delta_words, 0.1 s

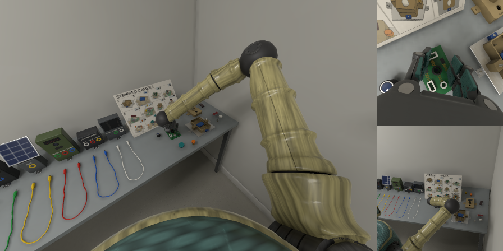R -115 613 659, 8 81 58, 99 0 -14, 48. Base. Head -14 42. Camera 651, 0 67 74, 100 0 0

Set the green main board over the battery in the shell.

R up 1 cw 1 close 36 B500500500
